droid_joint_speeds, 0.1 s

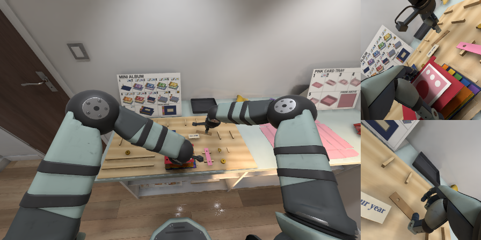R joints 116 18 38 88 44 11 -4, 611 -196 50, -1 0 -100, 96 -29 -1, 20, tips 14 16 90, 14 62 91, 6 37 62, -8 33 55. L joints 123 -7 58 114 63 18 29, 444 -23 71, 2 -1 -100, -100 0 -2, 81, tips 13 18 99, 17 -92 102, 3 -89 106, -11 -91 102. Torso joints 679. Base. Camera 136 -6 615, 70 -4 -71, -6 -100 0

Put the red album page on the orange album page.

[-0.25, -0.18, 0.02, -0.18, -0.04, 0.09, 0.09, 0.75, 0.000, 0.000, 0.000, 0.000, 0.000, 0.000, 0.000, 0.000, 0.000, 0.000, 0.000, 0.000, -0.19, 0.06, 0.09, -0.04, 0.17, 0.12, -0.05, 0.00, 0.000, 0.000, 0.000, 0.000, 0.000, 0.000, 0.000, 0.000, 0.000, 0.000, 0.000, 0.000, 0.003, 0.000, 0.000, 0.00]
